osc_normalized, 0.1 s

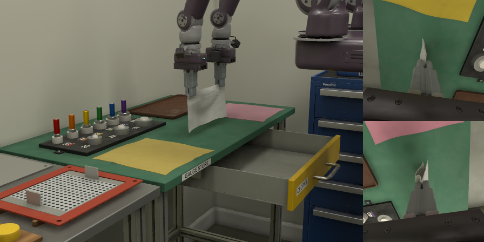R 481 -96 987, 0 0 -100, -100 2 0, 2. L 485 103 986, -1 0 -100, 100 -2 -1, 3. Base. Camera -280 1433 1262, 50 -83 -23, -86 -51 -1

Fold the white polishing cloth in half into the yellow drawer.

[0.000, 0.000, 0.000, 0.000, 0.000, 0.000, 1.00, 0.000, 0.000, 0.000, 0.000, 0.000, 0.000, 0.90, 0.000, 0.000, 0.000]
